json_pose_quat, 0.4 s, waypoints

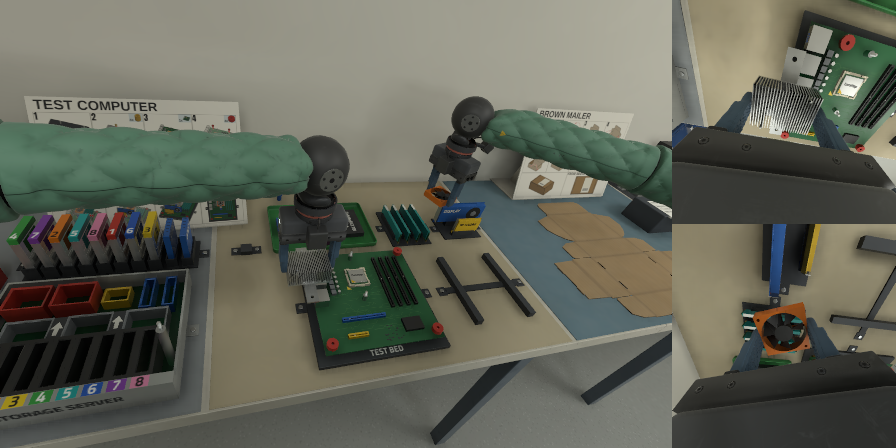R 813 -250 932, 0 0 -100, -94 -35 0, 59. L 619 137 926, -1 0 -100, 1 -100 0, 80. Base. Camera 208 247 1380, 72 -27 -64, -23 -96 14
{"right": {"position": [0.813, -0.250, 0.932], "rotation": [0.002, 0.822, -0.570, -0.001], "gripper": 0.059}, "left": {"position": [0.619, 0.137, 0.926], "rotation": [0.002, -1.000, -0.004, 0.004], "gripper": 0.080}, "base": [0.000, 0.000, 0.000]}

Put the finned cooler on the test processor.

{"right": {"position": [0.812, -0.250, 0.933], "rotation": [0.002, 0.822, -0.570, 0.000], "gripper": 0.053}, "left": {"position": [0.643, 0.032, 0.914], "rotation": [0.000, -1.000, -0.004, 0.002], "gripper": 0.075}}
